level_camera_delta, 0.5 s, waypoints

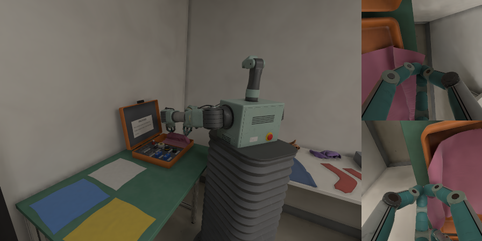R 72 538 1394, -8 97 22, -93 0 -37, 0, tips 0 -5 148, 9 7 147, -6 4 148. L -66 530 1454, 9 83 56, 0 -56 83, 0, tips 0 4 147, 8 -3 148, -7 -4 149. Base. Camera 622, 1 28 96, 100 -4 0

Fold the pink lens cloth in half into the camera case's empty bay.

R497500495500500500503t500514492i484490490m516491489 L497501494499500500506t500487493i482508489m519511488 B500500500
